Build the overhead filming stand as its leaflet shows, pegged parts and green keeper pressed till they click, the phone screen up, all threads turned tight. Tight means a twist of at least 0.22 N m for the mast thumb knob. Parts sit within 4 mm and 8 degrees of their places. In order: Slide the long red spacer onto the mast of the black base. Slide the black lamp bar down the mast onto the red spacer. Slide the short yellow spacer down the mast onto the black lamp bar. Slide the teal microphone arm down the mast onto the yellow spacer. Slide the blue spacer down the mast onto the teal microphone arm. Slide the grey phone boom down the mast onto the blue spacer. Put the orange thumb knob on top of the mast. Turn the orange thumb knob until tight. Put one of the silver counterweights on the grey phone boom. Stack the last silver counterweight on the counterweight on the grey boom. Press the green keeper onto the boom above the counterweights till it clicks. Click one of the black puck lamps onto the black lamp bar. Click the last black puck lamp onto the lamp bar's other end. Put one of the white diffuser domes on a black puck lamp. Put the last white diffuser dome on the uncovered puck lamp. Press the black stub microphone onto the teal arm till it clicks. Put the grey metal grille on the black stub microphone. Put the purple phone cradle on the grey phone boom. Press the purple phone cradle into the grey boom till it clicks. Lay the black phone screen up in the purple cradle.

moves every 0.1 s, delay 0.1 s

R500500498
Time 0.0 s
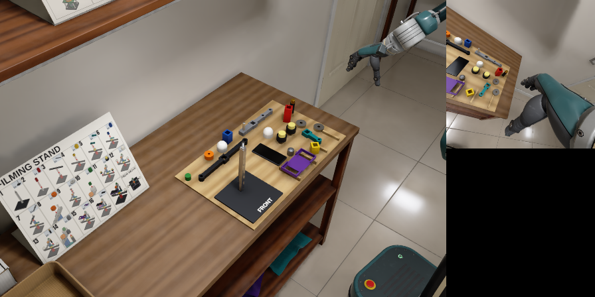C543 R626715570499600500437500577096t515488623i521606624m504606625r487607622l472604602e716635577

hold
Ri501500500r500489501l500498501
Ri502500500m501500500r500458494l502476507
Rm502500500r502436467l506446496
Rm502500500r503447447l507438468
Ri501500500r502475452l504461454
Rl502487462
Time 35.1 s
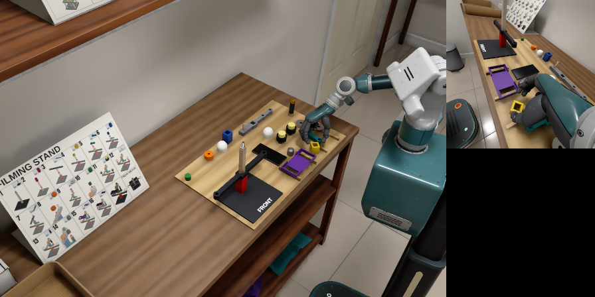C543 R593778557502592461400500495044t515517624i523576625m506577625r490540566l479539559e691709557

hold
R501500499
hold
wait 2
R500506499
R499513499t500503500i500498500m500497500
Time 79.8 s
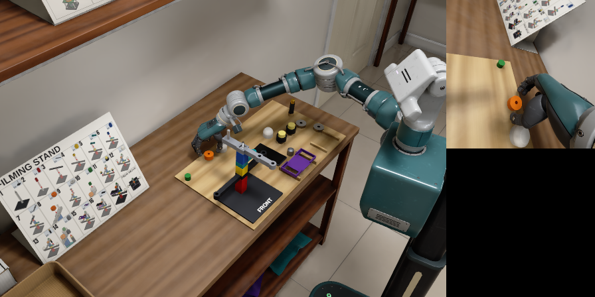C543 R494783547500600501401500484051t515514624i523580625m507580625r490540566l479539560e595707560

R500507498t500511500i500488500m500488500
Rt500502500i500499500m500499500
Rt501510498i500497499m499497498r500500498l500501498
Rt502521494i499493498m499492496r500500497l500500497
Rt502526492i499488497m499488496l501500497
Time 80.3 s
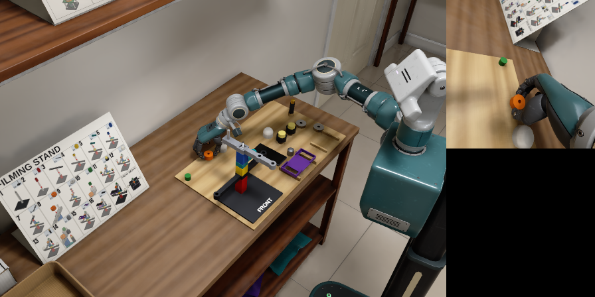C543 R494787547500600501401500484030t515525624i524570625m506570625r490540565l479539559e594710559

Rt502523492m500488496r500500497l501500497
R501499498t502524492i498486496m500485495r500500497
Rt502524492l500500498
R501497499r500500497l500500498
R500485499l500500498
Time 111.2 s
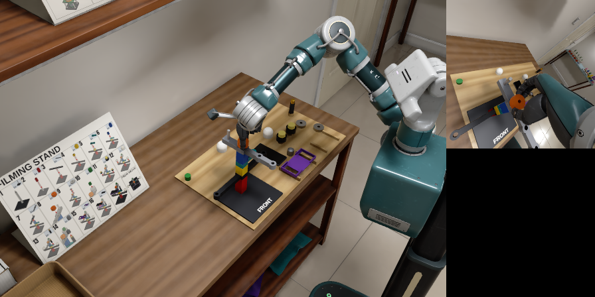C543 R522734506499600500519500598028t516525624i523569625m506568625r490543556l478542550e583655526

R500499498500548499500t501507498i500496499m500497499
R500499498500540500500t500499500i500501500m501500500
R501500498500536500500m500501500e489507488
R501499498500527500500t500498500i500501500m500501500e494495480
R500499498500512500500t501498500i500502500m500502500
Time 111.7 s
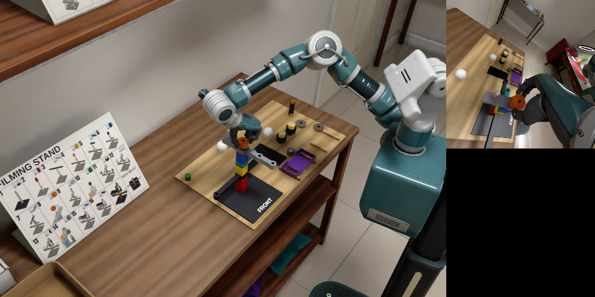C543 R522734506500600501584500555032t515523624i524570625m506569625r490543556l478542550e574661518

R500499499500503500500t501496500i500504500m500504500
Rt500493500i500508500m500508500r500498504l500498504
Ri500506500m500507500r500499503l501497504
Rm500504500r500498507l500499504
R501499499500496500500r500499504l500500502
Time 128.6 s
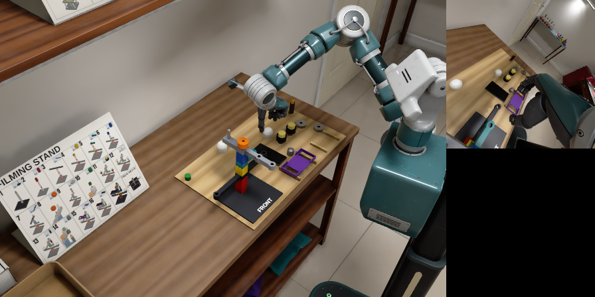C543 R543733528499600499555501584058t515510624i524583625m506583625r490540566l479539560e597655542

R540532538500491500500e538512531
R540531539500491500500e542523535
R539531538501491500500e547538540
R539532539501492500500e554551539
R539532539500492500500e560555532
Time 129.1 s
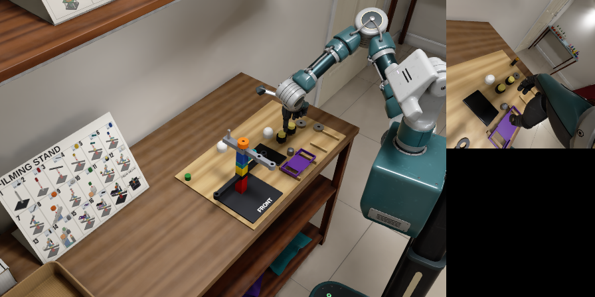C543 R566753552499600499538501593058t515510624i524583625m506583625r490540566l479539560e619667562

R539532539500491500500e567556523
R540532539501491500500e569553512
R540532539501492500500e568552501
R539531539501492500500e568544493
R538530539501491500500
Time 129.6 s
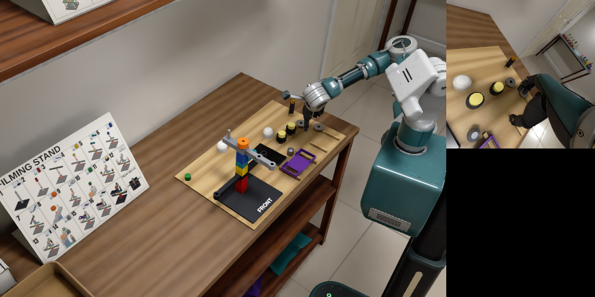C543 R588771574500600499522501598058t515510624i524583625m506583625r490540566l479539560e655696572

R536528536501492500500
R527522527501494500500
R517514517501496501500
R509507509
R504503504
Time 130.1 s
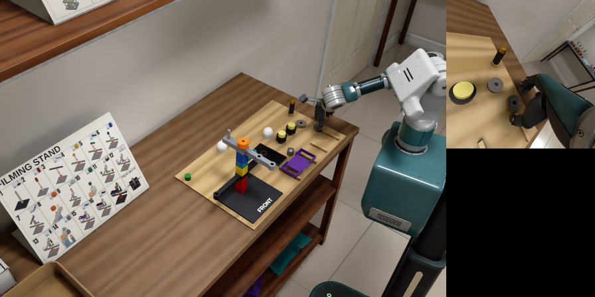C543 R603783589500600500510500599058t515510624i524583625m506583625r490540566l479539560e678706565

R501500501501500500500
hold
hold
hold
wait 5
R499506498
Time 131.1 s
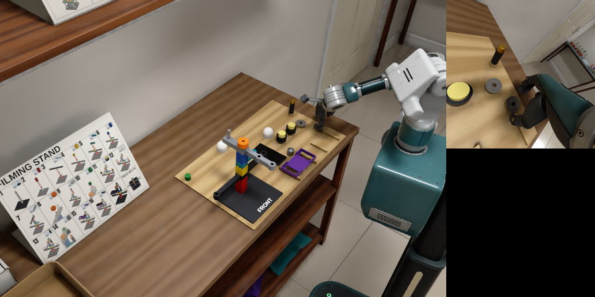C543 R603783590500600500510500599058t515510624i524583625m506583625r490540566l479539560e679707564

R499512498500499500500t500504500i500497500m500497500
R500514499t500510500i500491500m500492500
R500512499500500500500t500513500i500488500m500488500
R500507498t500512500i500488500m500488500
Rt500504499i499498499m500498499r500500499l500500499
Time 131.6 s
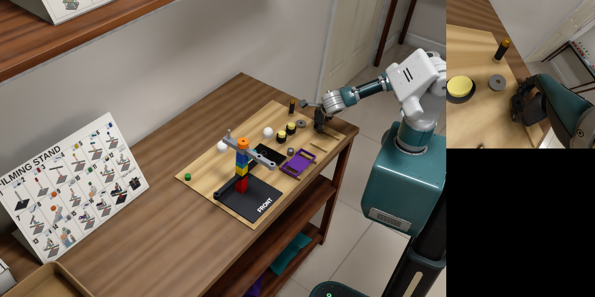C543 R603789590500600500510500600039t515520625i524574625m506574625r490540566l479539560e677706565

Rt501511497i499496499m500496498r500500497l500500498
Rt502520495i499493498m500492497l501500497
Rt502521495i499490498m500490497r500500497
Rt501520495i499488498m500489497r500500497l501501497
Rt501520495m500488497r500500497
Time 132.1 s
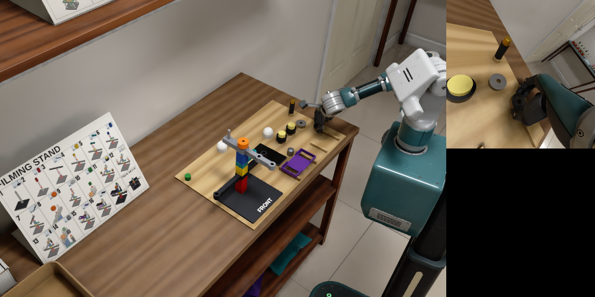C543 R603789589500600500510500600034t516523624i524572625m506573625r490540563l479539557e676707566

Rr500500497l500500498
R500497499m500489497r500500497l500500498
R496487496500498500500
R490476490500494500500r500501497l500501498
R476470479500487500500
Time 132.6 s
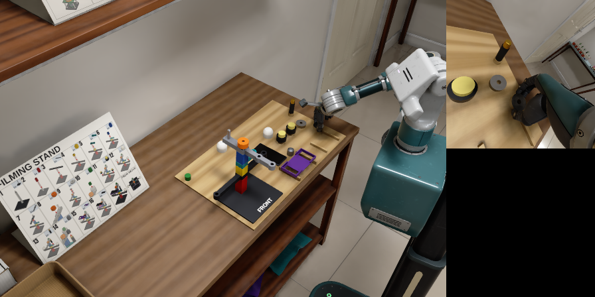C543 R602786589500600500508500600034t516523624i524572625m506572625r490540559l479540553e677706565

R464469469500480500500
R456468465500476500500r499501499l500501499
R455468463500475500500
R456468463500475500500
R456467463500476500500r500502499l500501499
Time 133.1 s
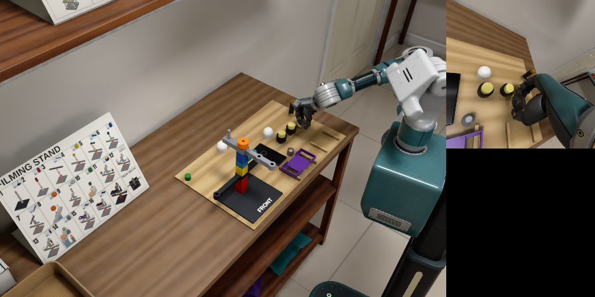C543 R581769572501600500468500595034t516523624i524571625m506572625r490541557l478541552e669704569

R456467463500476501500e469484507
R456468462500475501500
R457468463500475500500
R456468463500475500500
R456467463500475501500e464480499
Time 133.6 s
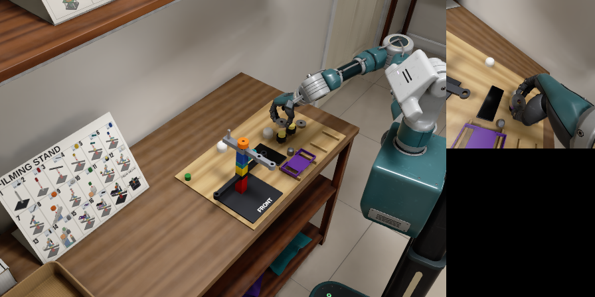C543 R557752552501600501429500570034t516523624i524571625m506572625r490543556l478542551e650695572

R456468463499476501500e463478496
R456468463499476500500
R456468463500475500500
R456467463500475501500
R457468463500476501500e462484487
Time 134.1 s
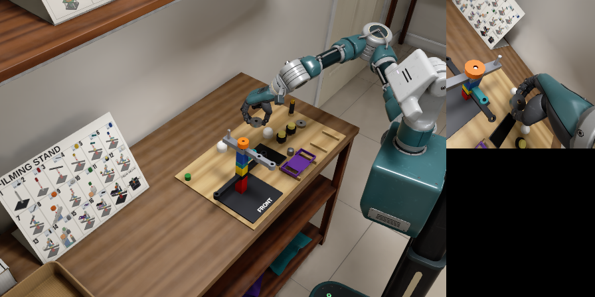C543 R532734532501600501405500530034t516523624i524571625m506572625r490543556l478542551e628684570

R458469464500477501500
R461472466500478501500
R472487476500484501500
R484501486500490500500
R494506494
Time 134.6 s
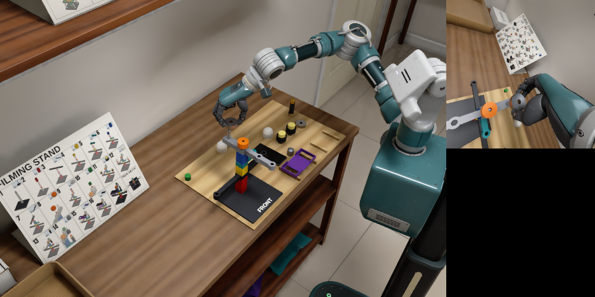C543 R512723516500600501400500493034t516523624i524572625m506572625r490543556l478542551e608678562

R499505497t500521495
R501503498500500501500
hold
hold
hold
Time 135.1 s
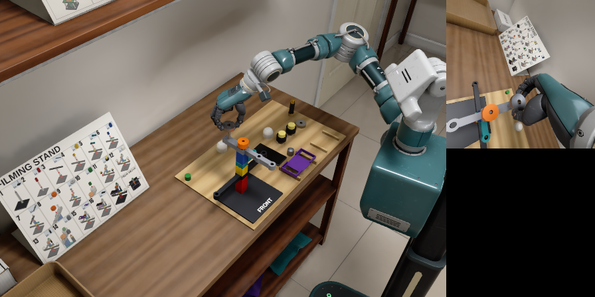C543 R511725516499600501400499491034t514523624i524571625m506572625r490543556l478542551e606680562

hold
R501501499
R501503498
R501504498
R501504498
R501505499
R501505499t502521494
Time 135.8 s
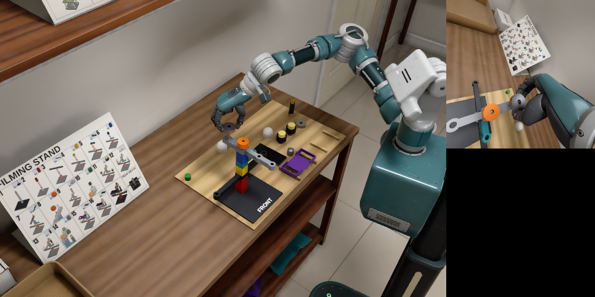C543 R511726515499600501400499491034t514523624i524571625m506572625r490543556l478542551e606681562

R500504498
hold
hold
hold
R501507499
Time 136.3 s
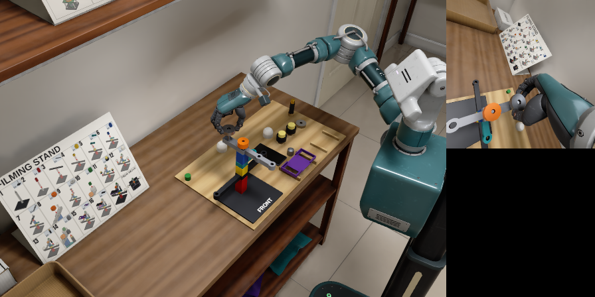C543 R511728515499600501400499491034t514523624i524571625m506572625r490543556l478542551e606681562

R501515499e500503501
R501518499
R500515498t502516496i498492498m500492497
R500509498t501505499i499497499m500497499
Rt500499500i500501500m500501500
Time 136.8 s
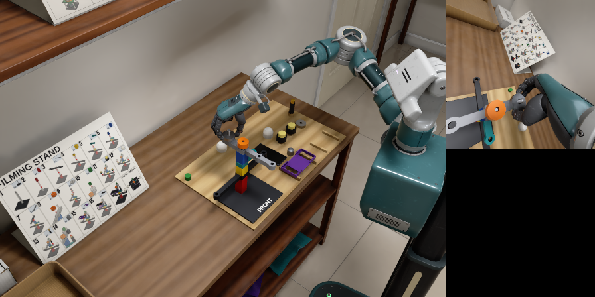C543 R511735516499600501400499491034t515523624i524571625m506572625r490543556l478542551e606683563

R501500499501500499500
Rt500499500i500502500m500502500
Rt500498500i500502500m500502500
Rt500494500i500506500m500506500r500499501l500499501
Rt500491500i500508500m500508500r500497503l500500503
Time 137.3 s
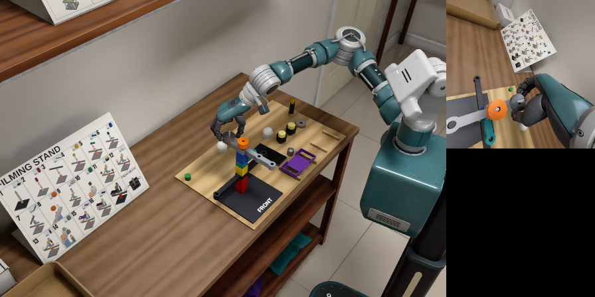C543 R512736516500600501400500491039t515520624i524574625m506574625r490543556l478542551e605684563

Rt500493500i500506500m500506500r500498506l500499504
Rl501498506
Rt500499500r500500503
Rr500500502l500499502
Rr500500502l500500502
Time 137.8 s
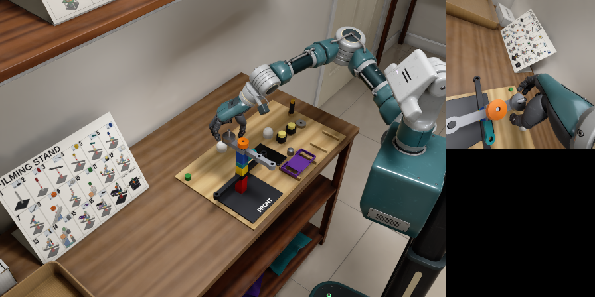C543 R512736516500600501400500491054t515512624i524581625m506582625r490540562l478540557e605684563

Rr500500502
Rr500500502
Rr500500502
Rr500500502l501499501
R501497498
R501483499
R504467503t500498500i500502500m500502500
R514458513
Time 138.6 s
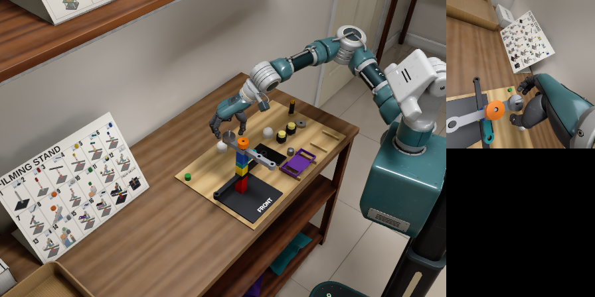C543 R512731516500600501400500491054t515512624i524581625m506582625r490540566l479539560e606683563

R526462524
R535485535500499500500e543504516
R539511541e550516518
R539528541500499500500e551524516
R538533539e550526512
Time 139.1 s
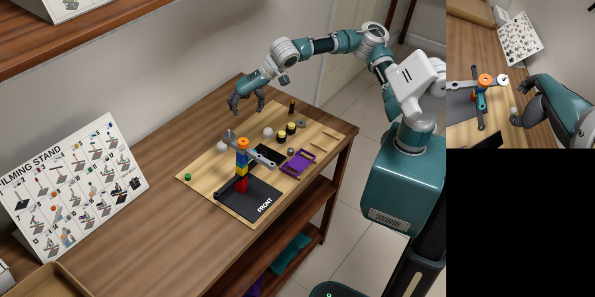C543 R528724533500600501400500490058t515510624i524583625m506583625r490540566l479539560e624682569

R538535538500499499500e549526508
R538535538500498500500e550526504
R538535539e549524500
R538535539500499499500e544519496
R538535539500499499500
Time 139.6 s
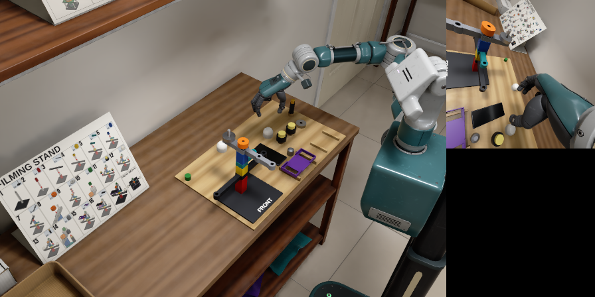C543 R547741553499600501401499488058t515510624i524583625m506583625r490540566l479539560e651696572

R538534539500499500500
R538534539500499500500
R538534539
R538535540501499500500
R538535539
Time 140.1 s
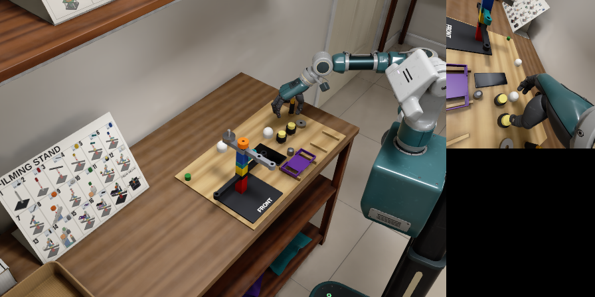C543 R570763578500600500401500486058t515510624i524583625m506583625r490540566l479539560e671704568

R536534537500499500500
R533532534500499500500
R523527523
R511521511
R503513502
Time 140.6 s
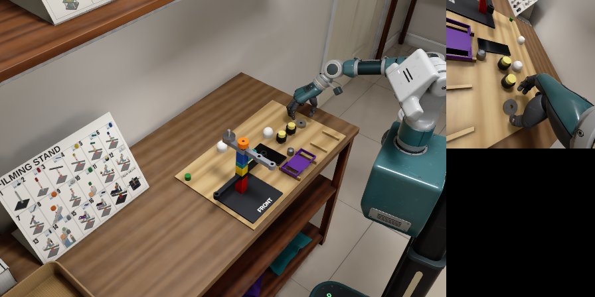C543 R586780595500600500401500485058t515510624i524583625m506583625r490540566l479539560e678706565

R501507499
hold
hold
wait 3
R500506498
R499512498501499500500t500504500i500497500m500497500
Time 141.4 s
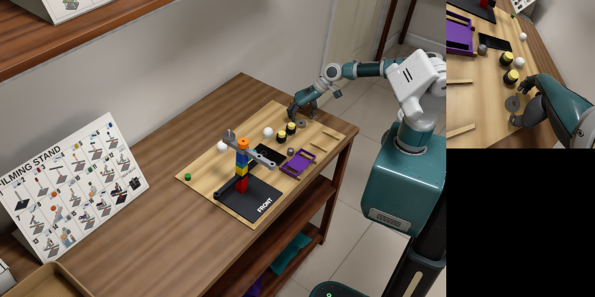C543 R586783596500600501401500485058t515510624i524583625m506583625r490540566l479539560e677707565

R499514498t500509500i500491500m500492500
R500512498t500513500i500488500m500488500
R501507499t500511500i499489500m500488500
Rt501502500i499499500m500499500
R500499498t501508499i499498500m500499499r500500498l500501498
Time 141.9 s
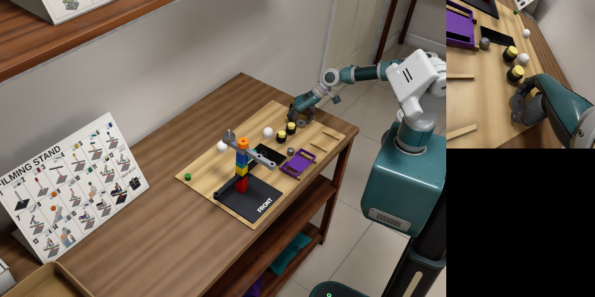C543 R586789596500600501401500484037t515520624i524572625m506573625r490540566l479539560e675707566

Rt502517496i499493498m500495497r500500497l500500497
Rt502521495i499490498m500491497l501500497
Rt501518495r500500497l501500497
Rt501520494i499487497m500489497r500500497
Rt501520495l500500498
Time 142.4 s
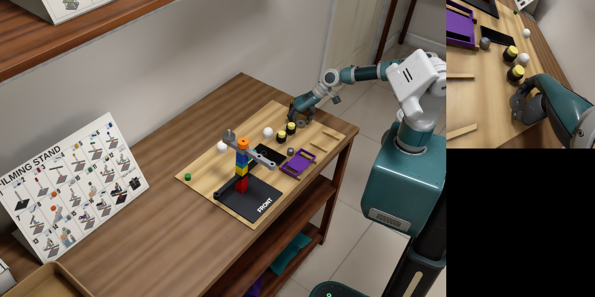C543 R586789595500600501401500484034t515523624i524572625m506572624r490540563l479539557e675707566

R500496498r500500497l500500498
R500484498
R498470496t502521494r500501497l500501498
R491456489
R483449480500501500500
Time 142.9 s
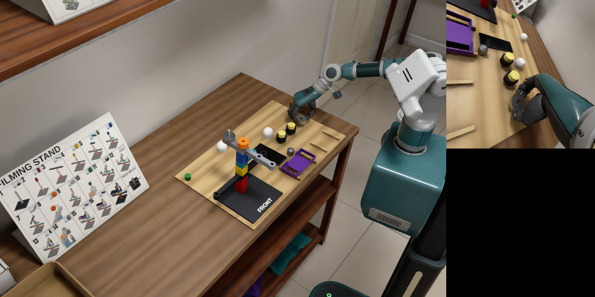C543 R585781594500600501401500484034t515522624i524571625m506571624r490540558l479540553e677707565

R474453471r500501498l500501498
R467461463499501499500
R462467459499502500500
R461470457500502500500r499501499l500501499
R461472456500502500500
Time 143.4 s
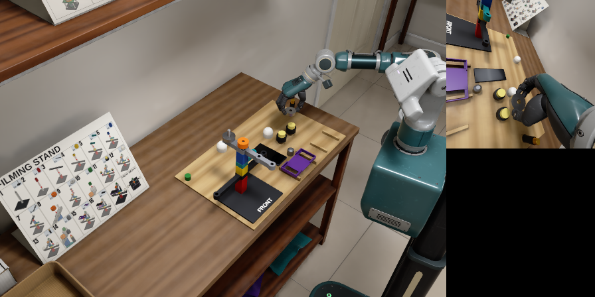C543 R569759577500600501401500486034t515523624i524571625m506572624r490541556l478541551e674705567

R461473456
R460472456500502501500
R460472456e459475507
R461472456500502500500e454469504
R462471456e452474501
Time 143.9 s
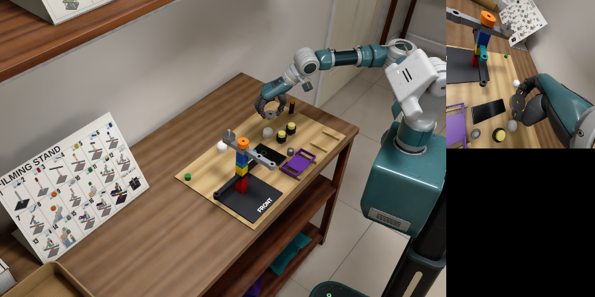C543 R547744554500600501401500489034t515523624i524571625m506572624r490542556l478542551e654699572

R462473456499501500500
R461472457499502501500
R461473457
R461473456500501501500e449477485
R462473458501502500500
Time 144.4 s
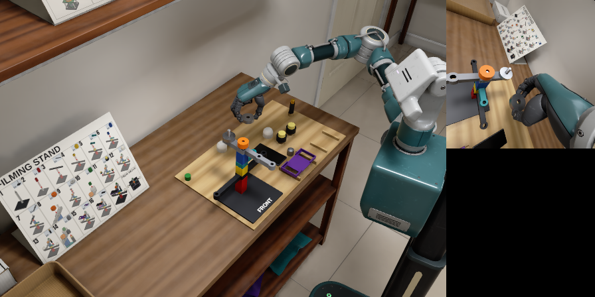C543 R527731533500600500400500492034t515523624i524571625m506572624r490542556l478542551e626687570

R466477461
R477490472500501501500
R488503485
R496507494
R499505498
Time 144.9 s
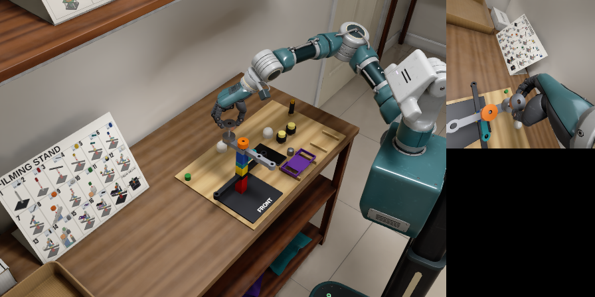C543 R512723516500600501400500494034t515523624i524571625m506572624r490542556l478542551e607679562

R500502498
hold
hold
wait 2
R501501498
R501503498501500499500
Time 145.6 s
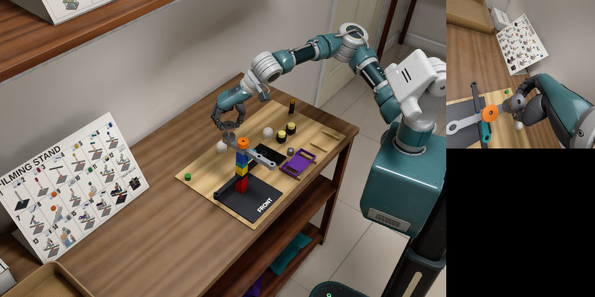C543 R511725516499600501400499494034t515523624i524571625m506572624r490542556l478542551e606680562

R500504498
R500504498
R501505499
R501505499
R501504498
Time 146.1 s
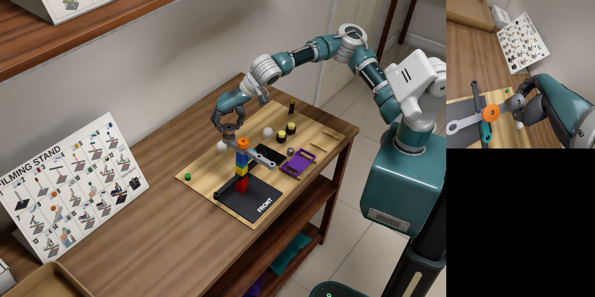C543 R511727516500600501400500494034t515523624i524571625m506572624r490542556l478542551e605681562

hold
hold
R500499499
hold
hold
R501509498e499502500
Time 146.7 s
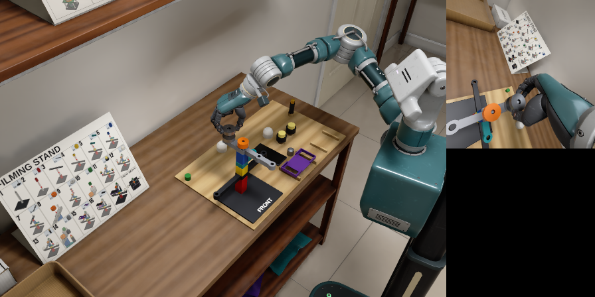C543 R511728516500600501400500494034t515523624i524571625m506572624r490542556l478542551e605681562

R501517498t502516496i499491498m500493498r500501500e501505502
R500512498t500505499i499497499m500498499
R500503499t500499500i500501500m500501500r500499500
Rt500499500i500502500r500499500
Rt500499500i500502500m500502500
Rt500498500i500502500m500502500
Rt500494500i500505500m500506500r500500501l500499501
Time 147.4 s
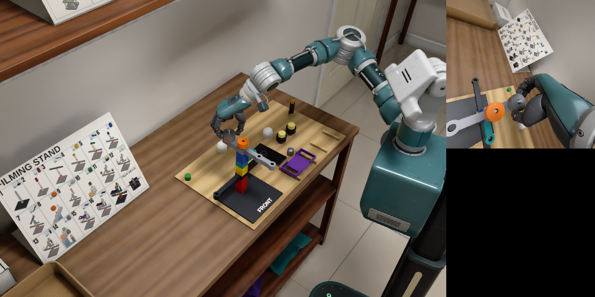C543 R511733516500600501400500494039t514520624i524574625m506574625r490542556l478542551e605683562

Rt501492500i500507500m500507500r500499504l501497503
Rr500499507l500499504
Rl500499503
Rt500499500i499501500r500499504l501500505
Rm500501500r500499503l501499504
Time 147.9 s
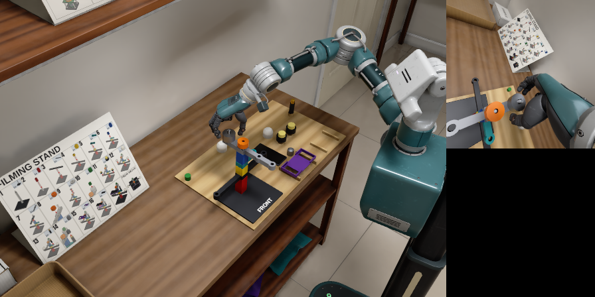C543 R511733516500600501400500494053t515512624i524581625m506581625r490540562l478540554e605683562

Rm500500501r500500502l501499504
Rr500500502l500500502
hold
Rr500500501l500500501
hold
R500497499
R498484499499500500500
R493471500498500500500t500503501i500497501m500497500
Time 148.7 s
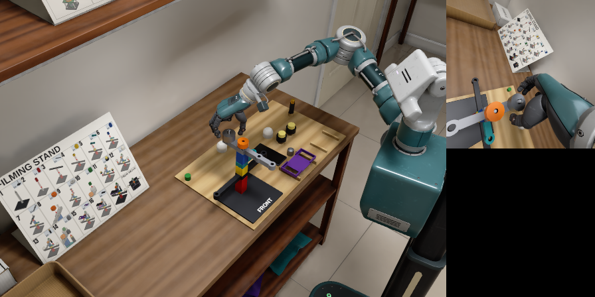C543 R511733516500600501400500494054t515512624i523581625m506581626r490540566l479539560e605682562

R477467502494498500500t500506501i500495501m500495500
R458473505490496499500t500505500i500495500m500495500
R446493509487495498500t500505500i500495500m500495500
R443514509486496499500t500501500i500498500m500499500e458526479
R451534509487497499500t500506499i500496499m500497499r500500499l500500499e464535480
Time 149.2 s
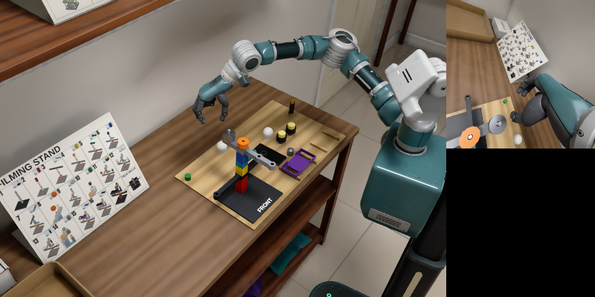C543 R495720518502599487401501489043t515518625i523575626m506576625r490540566l479539560e594684556

R462547506490497500500t500501500i500499500m500499500r500501500l501500500e470538481
R475558504493498500500t500506499i500496499m500496499
R486563502t500499500i500501500m500500501r500500501
R494565501499500501500
R498564499m500501500e495536494
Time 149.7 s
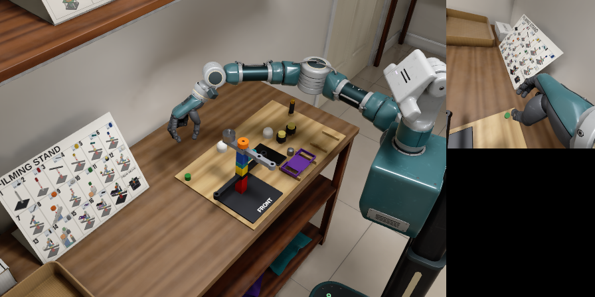C543 R477743521505596471401501484035t515522624i523572625m506572625r490541566l479539560e580703547

R500562499e497532493
R501557499e495531491
R501543498e496524491
R501527498500500500500
R501514499
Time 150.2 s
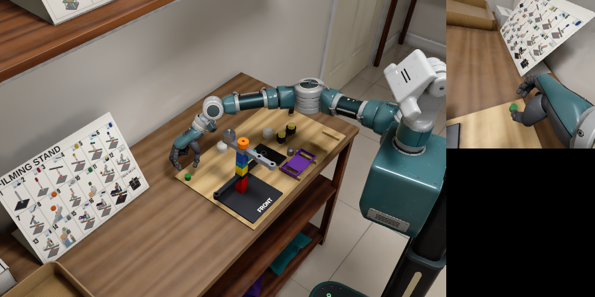C543 R476778521505595470401500484038t515520624i523573625m506573625r490540566l479539560e578720544

R501507499
hold
hold
hold
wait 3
R501505498
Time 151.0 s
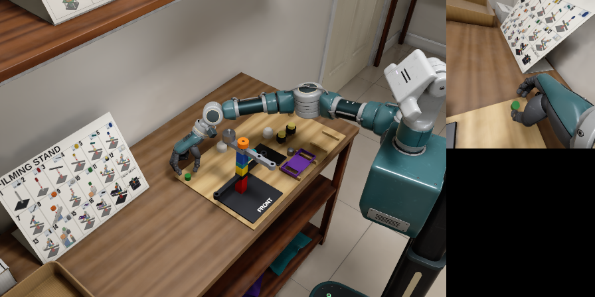C543 R476782521505595470401500484038t515520624i523573625m506573625r490540566l479539560e578722543

R502511498t500503500i500498500m500498500
R502514498500501500500t500508500i500493500m500492500
R501512499t500512500i500489500m500489500
Rt500511500i500489500m500489500
R501502499t500502500i500497500m501500500
